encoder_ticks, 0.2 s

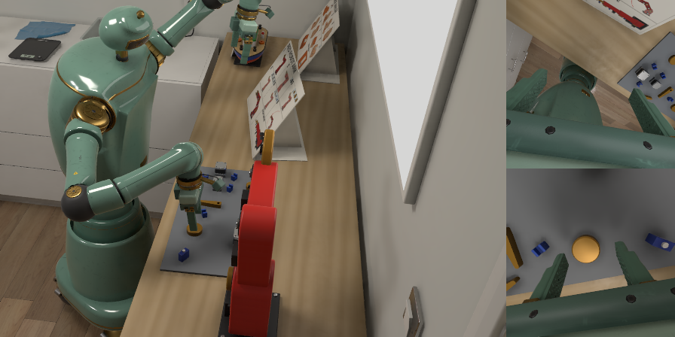R joints 75 72 -51 119 -139 124 -8, 457 -357 67, 12 1 -99, 14 -99 1, 64. L joints 149 32 -102 83 -103 146 -154, 440 176 341, -14 -2 -99, 48 -88 -5, 110. Torso joints 243. Base. Camera 808 -1513 1128, -14 80 -59, 97 21 6
2896,2862,1464,3397,464,3455,1958,64,3743,2411,892,2994,879,3710,300,110,243,0,0,2048

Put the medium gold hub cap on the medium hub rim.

2927,2824,1415,3361,447,3523,1924,64,3743,2411,892,2994,880,3710,301,110,243,0,0,2048
